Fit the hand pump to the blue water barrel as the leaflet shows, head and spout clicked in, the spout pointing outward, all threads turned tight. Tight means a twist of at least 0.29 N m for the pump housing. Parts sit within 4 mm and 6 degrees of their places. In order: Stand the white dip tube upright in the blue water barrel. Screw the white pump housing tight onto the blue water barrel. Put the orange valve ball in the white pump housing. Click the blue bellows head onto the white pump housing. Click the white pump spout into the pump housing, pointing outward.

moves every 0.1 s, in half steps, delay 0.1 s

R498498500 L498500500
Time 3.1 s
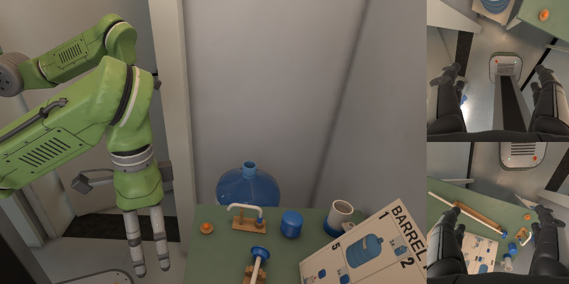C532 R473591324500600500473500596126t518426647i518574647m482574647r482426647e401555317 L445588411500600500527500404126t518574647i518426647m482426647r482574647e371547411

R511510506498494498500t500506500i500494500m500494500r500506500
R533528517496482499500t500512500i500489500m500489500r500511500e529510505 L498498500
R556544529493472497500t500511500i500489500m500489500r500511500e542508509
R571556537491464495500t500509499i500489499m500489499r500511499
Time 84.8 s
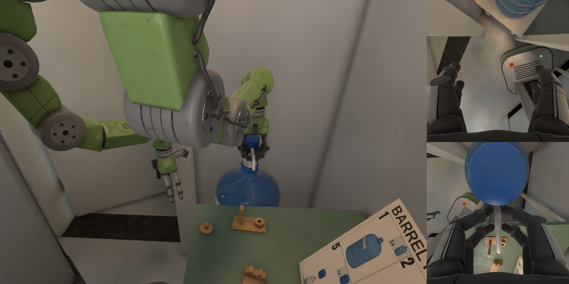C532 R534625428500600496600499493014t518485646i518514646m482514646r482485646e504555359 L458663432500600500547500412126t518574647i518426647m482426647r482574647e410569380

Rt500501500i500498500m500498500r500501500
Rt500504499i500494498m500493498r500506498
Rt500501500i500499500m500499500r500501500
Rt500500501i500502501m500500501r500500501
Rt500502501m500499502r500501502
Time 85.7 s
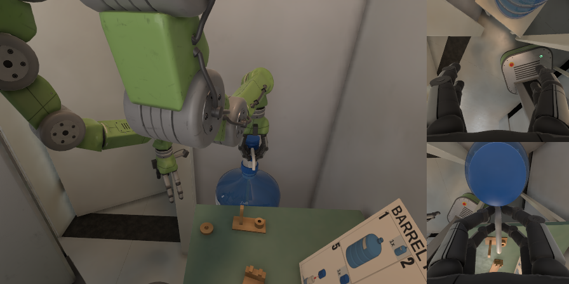C532 R534625428500600496600499493010t518489647i518514646m482509647r482490647e504555359 L458663432500600500547500412126t518574647i518426647m482426647r482574647e410569380

Rm500496500r500505500
Rt500505498i500495499m500496498r500504498
Rt500514495i500484494m500485492r500515492
R499496497t500522489i500472485m500473482r500527483
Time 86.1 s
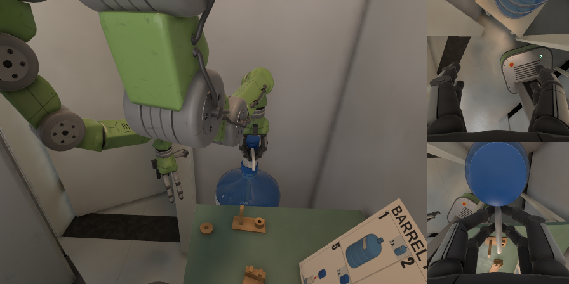C532 R534625428500600496600499493007t518490646i518513646m482506647r482493647e504555359 L458663432500600500547500412126t518574647i518426647m482426647r482574647e410569380

R501492498t500527484i500466478m500465475r500534476
R501492498i500466478
hold
R501492498502500501500
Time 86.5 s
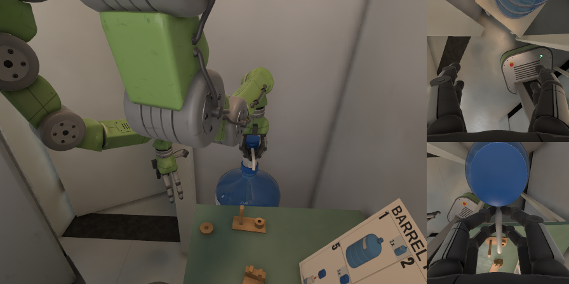C532 R534625428500600496600500493004t519492646i518511646m482504645r482494645e504555359 L458663432500600500547500412126t518574647i518426647m482426647r482574647e410569380

hold
hold
R501502498
R498510499
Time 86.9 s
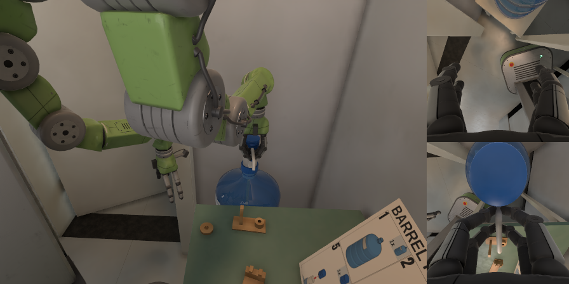C532 R534625428500600496600500493004t519492646i518511646m482504645r482494645e504555359 L458663432500600500547500412126t518574647i518426647m482426647r482574647e409569380

R499516497
R499524497
R500532496
R500538496
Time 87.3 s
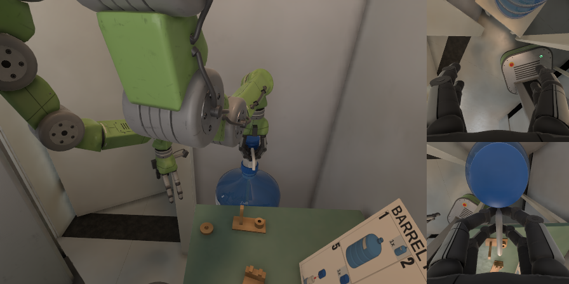C532 R534626428500600498600500493002t518493645i518511644m482504645r482494645e505555360 L458663431500600500547500412126t518574647i518426647m482426647r482574647e410569380

R498542493
R495546490i500470483
R494546487
hold
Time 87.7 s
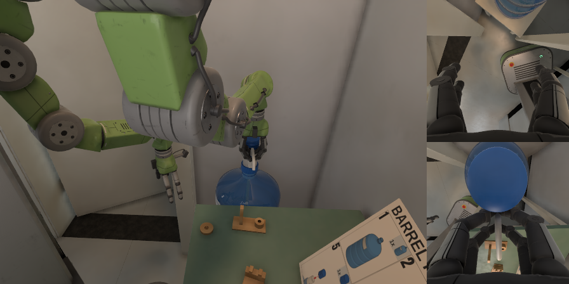C532 R534627429501600500600499493000t519494645i518509641m482504645r482494645e505556360 L458663431501600500547500412126t518574647i518426647m482426647r482574647e410569380

R496546488
hold
hold
R497532492
R498518495
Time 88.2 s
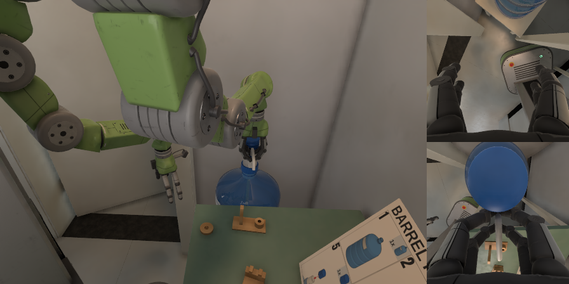C532 R534628429501600501600499493000t519494644i518509641m482504645r482494645e505556360 L458663431501600500547500412126t518574647i518426647m482426647r482574647e410569380

R499506497
R498496499
R498494499
R498494495
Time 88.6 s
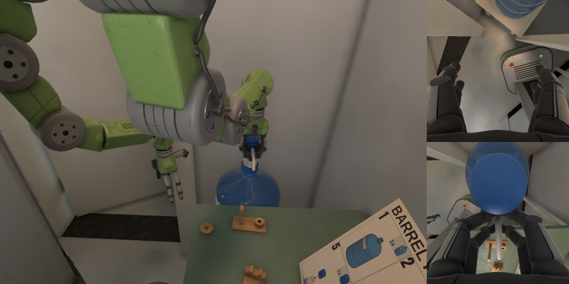C532 R534627430500600497600500493000t519496644i518504642m482504645r482494645e505555361 L458663432500600500547500412126t518574647i518426647m482426647r482574647e410569380

Rt499521487i500475485
Rt499494502i500507505m500500501r500500501
Ri500504504r500502501
Rt500495502i500502504r500502501
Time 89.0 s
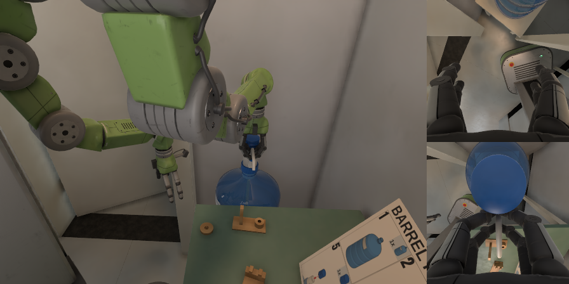C532 R534626430500600497600500493000t518493645i518506644m482505646r482493646e505554361 L458663432500600500547500412126t518574647i518426647m482426647r482574647e409569380

Rt500496501i500505503m500506500r500495500
Rt500492500i500511501m500511499r500490499
Rt500490500i500516501m500513499r500488499
Ri500515500m500510500r500490500
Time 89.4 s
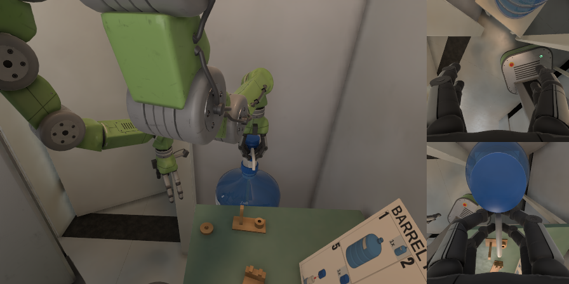C532 R534626430500600496600500493011t518486646i518513647m482512647r482488646e505554361 L458663432500600500547500412126t518574647i518426647m482426647r482574647e410569380

Ri500505500
Ri500499500
hold
hold
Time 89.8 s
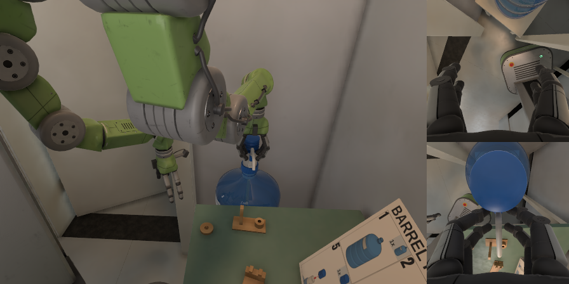C532 R534626430500600496600500493025t518480646i518521647m482519647r482480647e505554361 L458663432500600500547500412126t518574647i518426647m482426647r482574647e410569380

R499478497t500494500i500505500m500506500r500494500
R500452496t500488500i500511500m500512500r500489500
R493432484t500484500i500516500m500517500r500484500
R488424470t500487500i500514500m500514500r500486500
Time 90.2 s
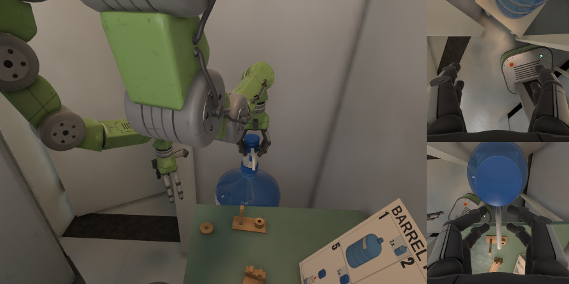C532 R534618429500600497600500493044t518469647i518529647m482529647r482471647e504553359 L458663432500600500547500412126t518574647i518426647m482426647r482574647e410569380

R477434448
R470448428
R467458420i500501500
R469462426
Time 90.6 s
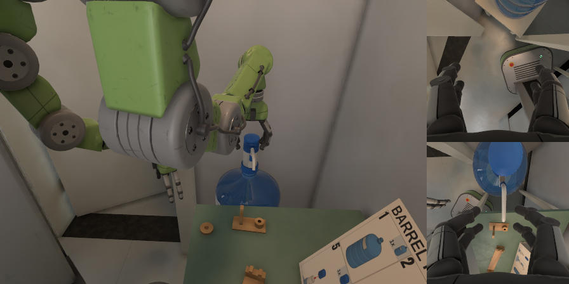C532 R529607418500600498600500493060t518462647i518538647m482537647r482462647e501554351 L458663432500600500547500412126t518574647i518426647m482426647r482574647e410569380

R476472441
R482480459
R490490477
R495496490
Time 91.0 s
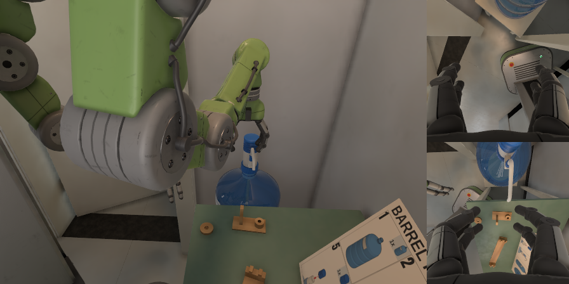C532 R525601407500600497600500493060t518462647i518538647m482538647r482462647e496554340 L458663432500600500547500412126t518574647i518426647m482426647r482574647e410569380

R498500495
hold
hold
R499498497
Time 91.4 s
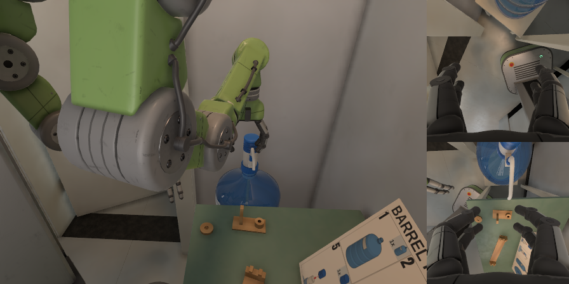C532 R524601407500600497600500493060t518462647i518538647m482538647r482462647e496553339 L458663432500600500547500412126t518574647i518426647m482426647r482574647e410569380

hold
hold
hold
hold
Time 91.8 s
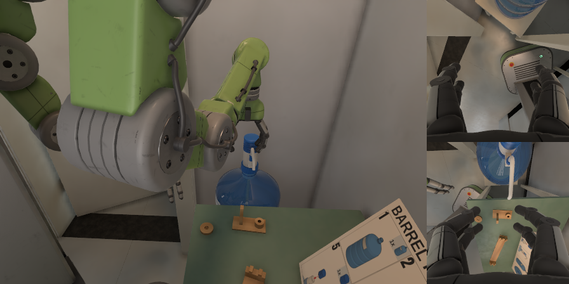C532 R524601407500600496600500493060t518462647i518538647m482538647r482462647e496553339 L458663432500600500547500412126t518574647i518426647m482426647r482574647e410569380

hold
hold
hold
hold
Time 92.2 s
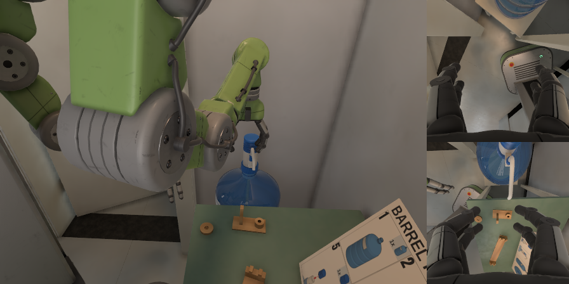C532 R525601407500600496600500493060t518462647i518538647m482538647r482462647e496553339 L458663432500600500547500412126t518574647i518426647m482426647r482574647e410569380

done
